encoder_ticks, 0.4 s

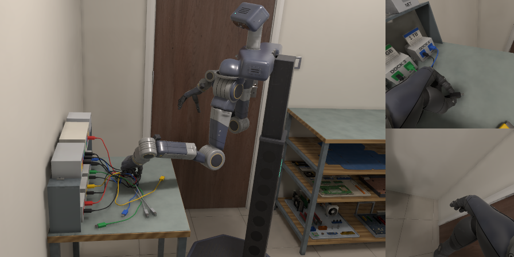R joints 27 5 -3 128 14 -98 -17, 390 -279 134, 0 0 -100, 100 0 0, 96, tips 15 -12 123, 21 106 124, 4 106 125, -13 107 122, -28 104 102. L joints 67 19 -21 84 48 -93 -42, 407 379 24, -7 -36 -93, -98 19 0, 0, tips 15 -37 124, 18 -58 125, 7 -44 64, -10 -42 57, -22 -42 52. Torso joints 661. Base. Camera -224 1760 834, 26 -90 -36, -95 -30 8
2353,2107,2009,3505,2212,931,1858,96,15,-12,123,21,106,124,4,106,125,-13,107,122,-28,104,102,2805,2262,1806,3007,2598,985,1565,0,15,-37,124,18,-58,125,7,-44,64,-10,-42,57,-22,-42,52,661,0,0,2048

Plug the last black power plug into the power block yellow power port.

2353,2107,2009,3505,2212,931,1858,96,15,-12,123,21,106,124,4,106,125,-13,107,122,-28,104,102,2804,2263,1806,3010,2598,983,1568,0,19,-63,113,20,-33,114,7,-45,63,-10,-43,56,-21,-42,51,661,0,0,2048
